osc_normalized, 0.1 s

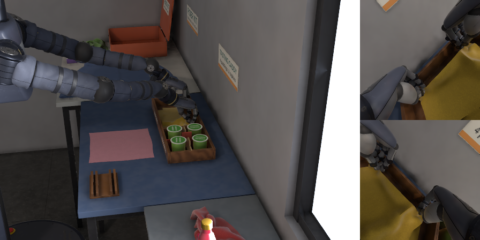R 747 16 40, 17 3 -99, 97 17 17, 0, tips 10 50 120, 19 46 124, 3 57 125, -13 47 122, -28 49 109. L 764 191 41, 16 -6 -98, -92 34 -18, 0, tips 16 -43 123, 22 -55 126, 4 -53 124, -12 -48 122, -28 -50 110. Base. Camera 244 -1779 960, 23 87 -44, 97 -26 -1

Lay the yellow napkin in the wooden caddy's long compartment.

[0.000, 0.000, 0.000, 0.000, 0.000, 0.000, 0.81, -0.005, -0.065, 0.013, 0.003, 0.058, 0.008, -0.002, 0.026, 0.003, 0.000, 0.032, 0.003, 0.003, 0.034, 0.000, 0.000, 0.000, 0.000, 0.000, 0.000, 0.000, 0.79, -0.002, 0.062, 0.016, 0.000, -0.054, 0.006, 0.000, -0.035, 0.006, 0.000, -0.032, 0.001, 0.003, -0.044, 0.003, 0.000, 0.000, 0.000]
